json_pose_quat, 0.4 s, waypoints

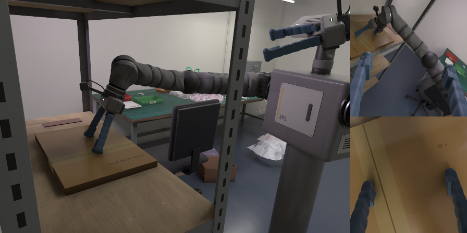R 803 -148 37, 43 5 -90, 11 -99 0, 124. L 345 83 368, 58 -76 -29, -66 -65 38, 124. Camera 851 625 370, -38 -88 -31, -92 38 5
{"right": {"position": [0.803, -0.148, 0.037], "rotation": [0.012, -0.974, -0.052, -0.220], "gripper": 0.124}, "left": {"position": [0.345, 0.083, 0.368], "rotation": [0.365, 0.777, -0.203, 0.471], "gripper": 0.124}}

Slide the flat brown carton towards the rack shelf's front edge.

{"right": {"position": [0.805, -0.157, 0.033], "rotation": [0.012, -0.975, -0.040, -0.217]}, "left": {"position": [0.346, 0.082, 0.367]}}
